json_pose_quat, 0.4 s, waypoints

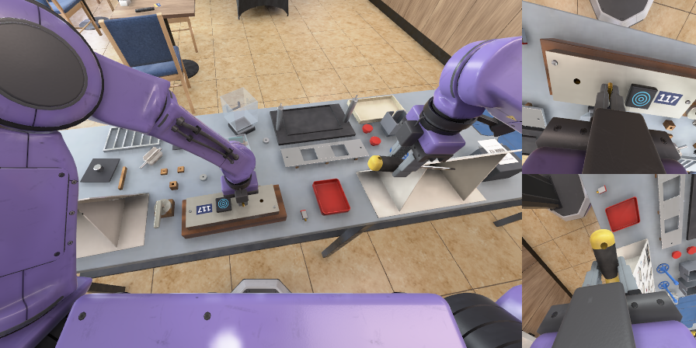R 379 -300 318, 0 0 -100, 100 0 0, 32. L 397 57 99, 0 0 -100, -18 98 0, 7. Base. Head 0 57. Camera 120 0 683, 54 0 -84, 0 -100 0
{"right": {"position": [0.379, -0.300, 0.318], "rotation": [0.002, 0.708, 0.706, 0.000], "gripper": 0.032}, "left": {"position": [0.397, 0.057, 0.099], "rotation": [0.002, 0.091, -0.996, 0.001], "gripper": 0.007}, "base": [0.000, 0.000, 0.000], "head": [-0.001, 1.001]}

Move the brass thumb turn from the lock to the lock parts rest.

{"right": {"rotation": [0.003, 0.708, 0.706, 0.000], "gripper": 0.022}, "left": {"position": [0.409, 0.088, 0.144], "gripper": 0.000}, "head": [0.000, 0.999]}
